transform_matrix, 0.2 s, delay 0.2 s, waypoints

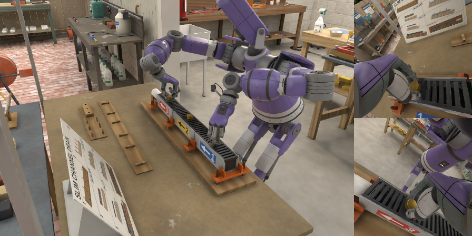R 450 -200 134, 0 0 -100, -99 12 0, 20, tips 13 28 125, 25 62 126, 7 63 125, -10 40 64. L 496 239 135, -1 0 -100, -88 -48 0, 20, tips 15 -28 124, 24 -63 126, 6 -63 125, -10 -40 63. Base. Camera 1104 970 728, -45 -76 -47, -86 51 0
right matrix: -0.125 -0.992 0.000 0.450 -0.992 0.125 -0.005 -0.200 0.004 -0.001 -1.000 0.134; gripper: 0.020; thumb: 0.013 0.028 0.125; index: 0.025 0.062 0.126; middle: 0.007 0.063 0.125; ring: -0.010 0.040 0.064
left matrix: 0.476 -0.879 -0.005 0.496 -0.879 -0.476 0.001 0.239 -0.004 0.004 -1.000 0.135; gripper: 0.020; thumb: 0.015 -0.028 0.124; index: 0.024 -0.063 0.126; middle: 0.006 -0.063 0.125; ring: -0.010 -0.040 0.063
base: 0.000 0.000 0.000

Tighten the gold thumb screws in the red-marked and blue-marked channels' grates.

right matrix: -0.780 -0.625 0.003 0.450 -0.625 0.780 0.000 -0.200 -0.002 -0.002 -1.000 0.134; gripper: 0.005; thumb: 0.017 0.047 0.119; index: 0.022 0.051 0.123; middle: 0.006 0.055 0.122; ring: -0.010 0.040 0.059
left matrix: -0.338 -0.941 -0.008 0.496 -0.941 0.338 0.004 0.239 -0.001 0.009 -1.000 0.133; gripper: 0.006; thumb: 0.016 -0.044 0.119; index: 0.022 -0.053 0.122; middle: 0.005 -0.056 0.122; ring: -0.010 -0.040 0.059
base: 0.001 0.000 0.000
